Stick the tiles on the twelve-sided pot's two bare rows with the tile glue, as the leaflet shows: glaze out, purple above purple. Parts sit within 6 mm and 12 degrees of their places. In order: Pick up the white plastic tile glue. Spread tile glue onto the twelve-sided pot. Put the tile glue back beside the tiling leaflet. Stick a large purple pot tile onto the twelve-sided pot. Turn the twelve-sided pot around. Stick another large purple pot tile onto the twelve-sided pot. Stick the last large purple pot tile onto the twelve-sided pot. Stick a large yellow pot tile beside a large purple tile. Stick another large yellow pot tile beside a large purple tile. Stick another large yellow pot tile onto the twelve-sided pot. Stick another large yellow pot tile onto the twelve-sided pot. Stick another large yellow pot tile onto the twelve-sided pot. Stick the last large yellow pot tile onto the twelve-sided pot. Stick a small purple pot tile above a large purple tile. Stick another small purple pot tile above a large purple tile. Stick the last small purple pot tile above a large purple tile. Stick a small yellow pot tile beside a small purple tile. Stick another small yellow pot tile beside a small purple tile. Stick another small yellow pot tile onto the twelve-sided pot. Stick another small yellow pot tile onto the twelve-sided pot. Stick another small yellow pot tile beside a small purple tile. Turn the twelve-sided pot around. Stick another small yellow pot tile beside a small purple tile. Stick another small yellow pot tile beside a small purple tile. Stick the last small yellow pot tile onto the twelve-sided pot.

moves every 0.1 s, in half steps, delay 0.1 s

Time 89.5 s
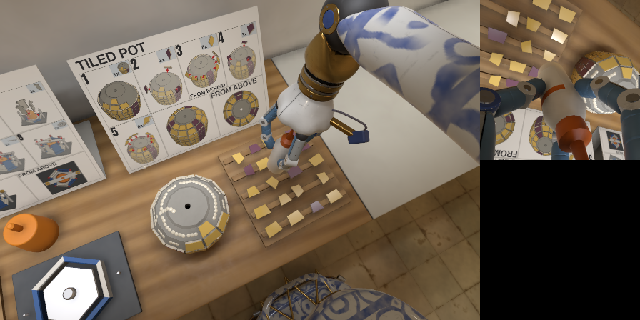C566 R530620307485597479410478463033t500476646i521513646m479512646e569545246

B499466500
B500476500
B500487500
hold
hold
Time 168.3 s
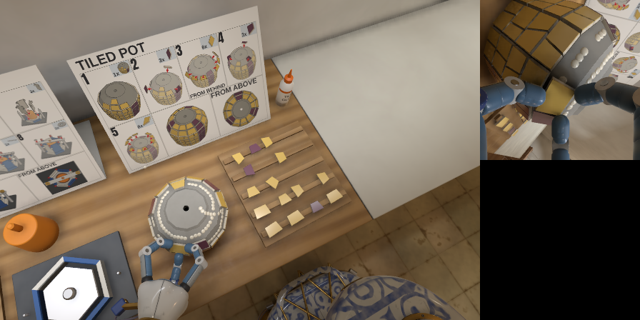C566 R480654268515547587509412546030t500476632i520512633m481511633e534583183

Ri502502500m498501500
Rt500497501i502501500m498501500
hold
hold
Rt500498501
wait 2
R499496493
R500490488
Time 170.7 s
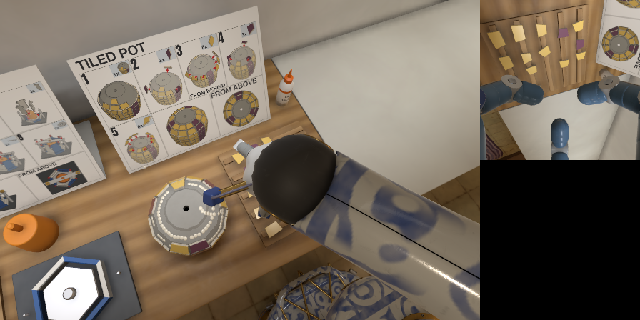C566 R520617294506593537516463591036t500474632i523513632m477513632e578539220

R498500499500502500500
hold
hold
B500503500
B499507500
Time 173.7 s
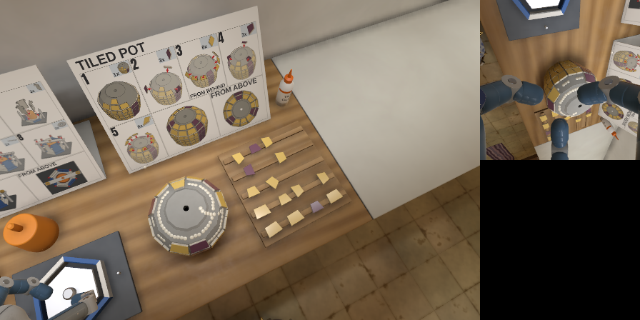C566 R446617243506593537517463591036t500474632i523513632m477513632e503539169

hold
hold
hold
R517508507499506502500t500498500i501501500m499501500
R536518518497514505500t500497500i502501500m498502500
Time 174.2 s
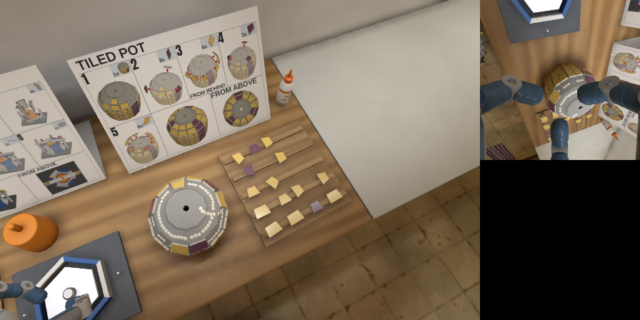C566 R445617242506593537517463591036t500474632i523513632m477513632e502539168

R565532532494524510500
R588544543492532514500t500499500
R603552549491536516500
R607554551489538515500
R609554552490540513500
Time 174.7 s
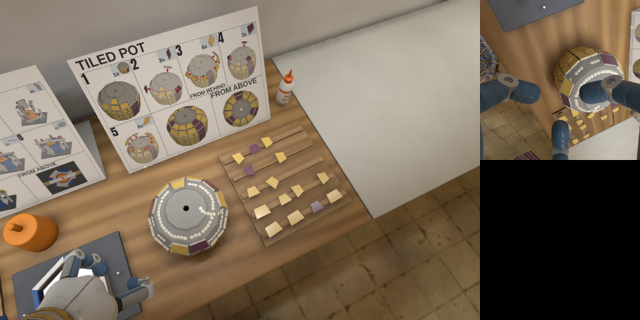C566 R460625249505595531538469587041t500471632i525514633m476514632e508538172

R609554552491542511500
R609556550491542511500
R609556552490540510500
R609554552490540510500
R609554552491542508500e471530576
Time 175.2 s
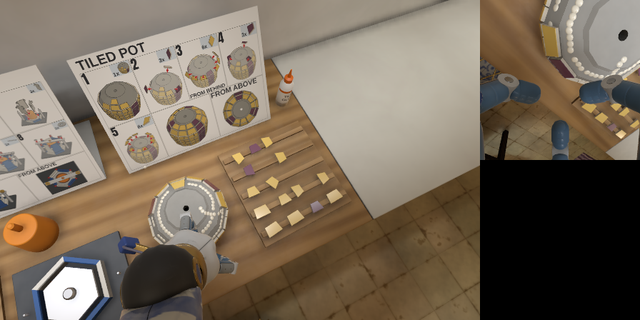C566 R492642264503598519573485566041t500472632i525514633m475515632e504541182

R609554552491542508500e477538586
R609556552490542506500
R609556552490542506500
R607554551490542506500
R603552549491540504500
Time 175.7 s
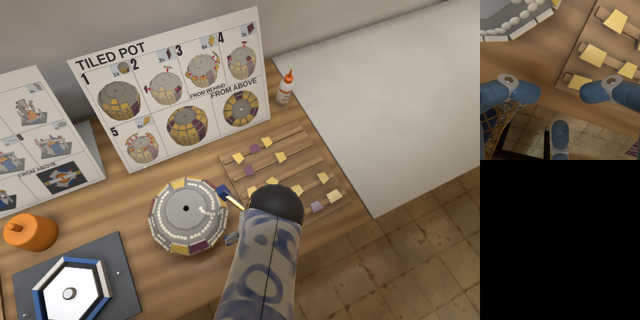C566 R521657278501600508594496533041t500472632i525514633m475515632e500552207

R595550544492536502500
R573538534495528502500
R547524522497520501500
R522510510
R505502503501502498500
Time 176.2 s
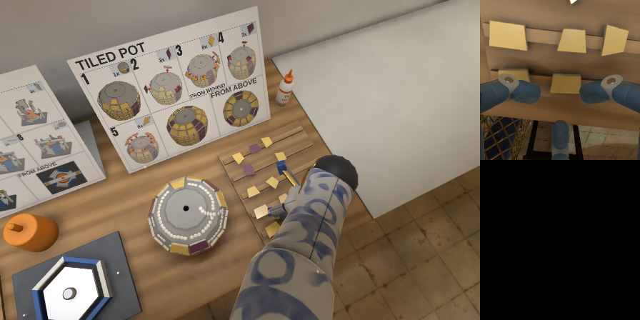C566 R543668288499600500600501504041t500472632i525514633m475515632e507566227

R499498502
hold
R500500500
R499508502
R498518503
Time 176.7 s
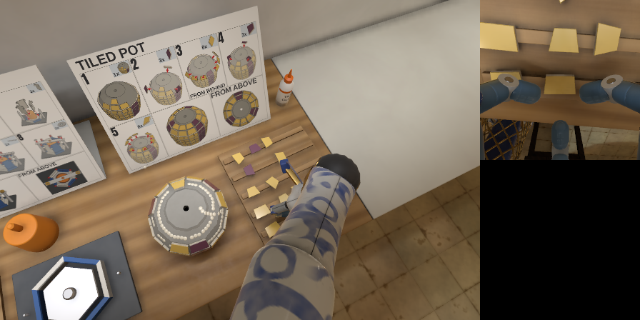C566 R544668288500600500600500503041t500472632i525514633m475515632e507566227

R498528503500502500500
R498534503
R499532502
R499524502
R500512500
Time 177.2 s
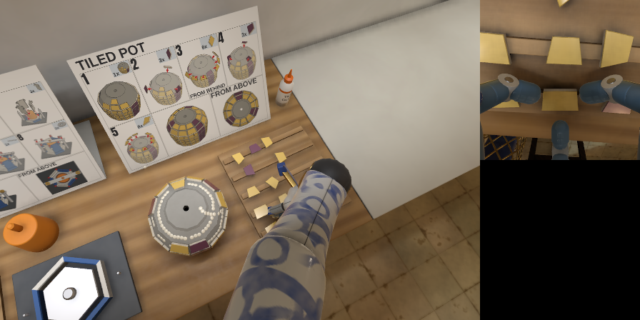C566 R544676289500600500600500502041t500472632i525514633m475515632e507570230

hold
hold
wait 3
R498500499
hold
hold
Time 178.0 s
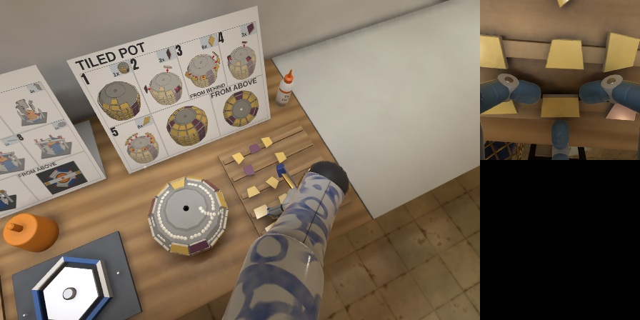C566 R544677289500600500600500502041t500472632i525514633m475515632e507570231

hold
R501500498500502500500t500506500i496498500m504497500
R503500499500506500500
Ri496498500
Rt500503500i496498500m504498500
Rt500502500i496498500m504498500
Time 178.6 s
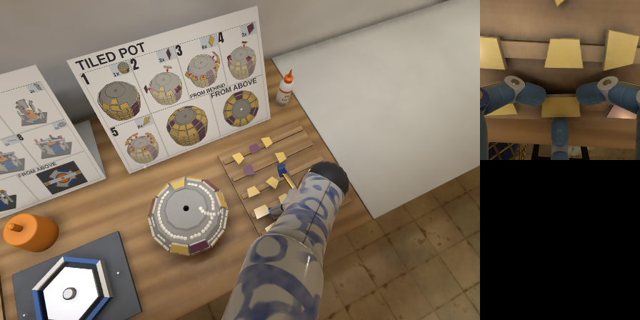C566 R544677289500600500600500499032t500477632i521512633m479512632e507571231

Rt500502500i496497500m504498500
Rt500499499i498499498m502499499
Rt500501498i495497497m505498497
R498500499t500504497i492496495m507496495
R498490499
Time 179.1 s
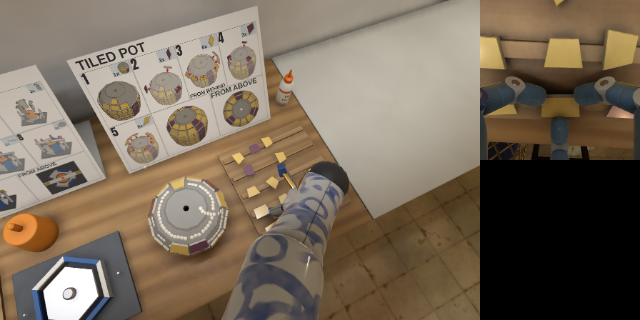C566 R544677289500600500600500499030t500477632i520511633m480511633e507570231

R497476498501498503500t500503498i493497496m506497496
R484462491508496511500i495498497m505498497
R465452480518490521500
R438448467532482536500e543416428
R412452457543476550500i494497496m506497496e566412415
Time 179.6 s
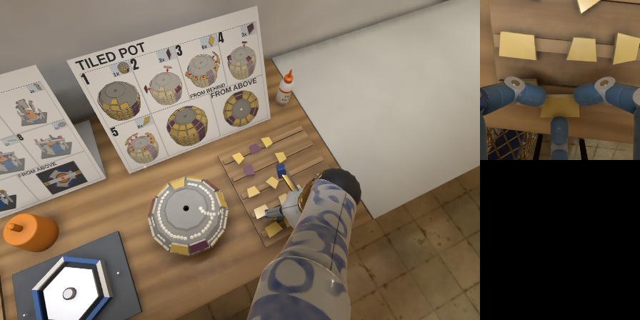C566 R538669286489599510599511506030t500477632i520511633m480511632e510562225

R399454450553474557500t500504498i493496496m507497496e577426417
R394454447557474557500m507496496e568448433
R395456450560478552500e549472458
R404460458559482547500
R428468469546486537500
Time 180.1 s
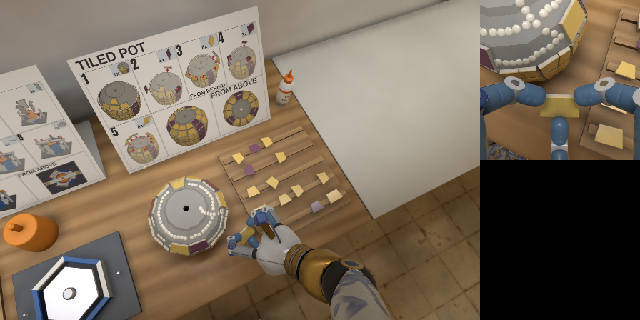C566 R509656274443568546582542540030t500477632i520511632m480511632e525546206

R453478481532492525500
R478490490517496514500
R493498496
Rt500503499i495496497m506497497
Ri496497498m505498498
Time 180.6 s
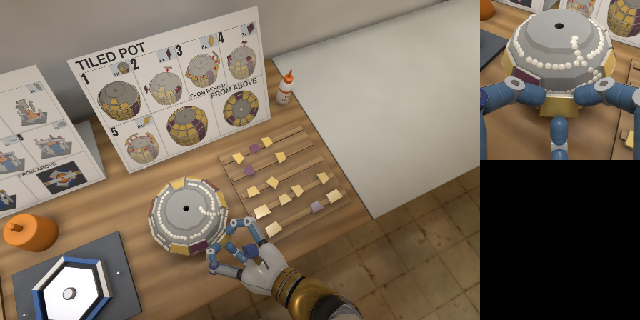C566 R501651271432549554573544553029t500477632i520511632m480510632e527547208

R499500502
R493502505501498498500
R486504508500498496500
R480506512499498493500
R479506513499498493500
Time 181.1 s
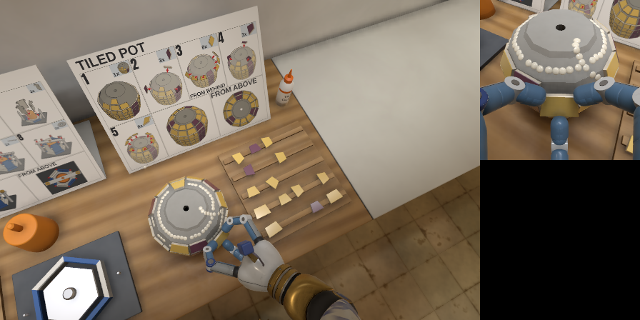C566 R498652272432550553573542554030t500477633i520511633m480511632e526547208

R482506511500500496500
R492504507
R496502503
hold
hold
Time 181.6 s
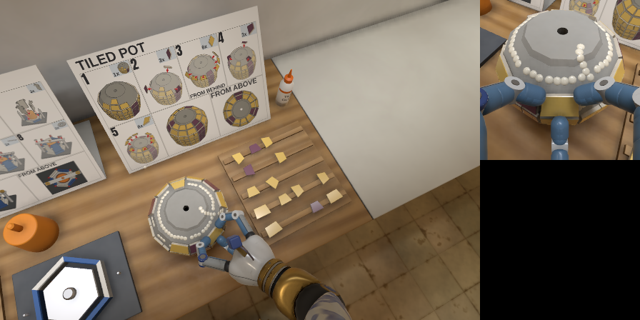C566 R496653274433552553574540554030t500477632i520511633m481511632e524547209

Rt500502499i497498498m502498498
Rt500501500i499500500m500499500
Rt500499500i501500500m499500500
Rt500498500i502501500m498501500
Rt500497500i503501500
R500500500m498502500
Rt500497501m498501501
hold
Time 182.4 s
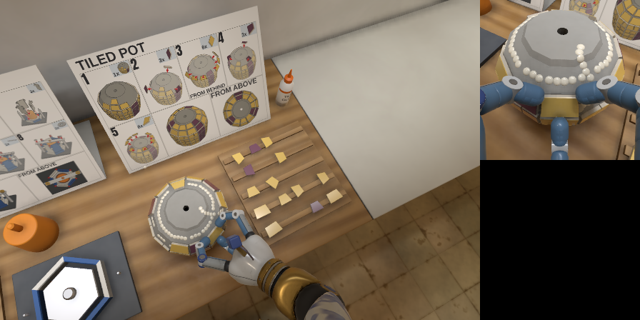C566 R496653274433552553574540554034t500475632i523512633m479512632e524547209

Rm499500500
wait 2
R505496496t500496501i502501500m498501500
R514490492498500499500t500495501
R532484493491502492500t500498500i502502500m498502500
R551480499479504484500t500501500
R574480512463510472500m499501500
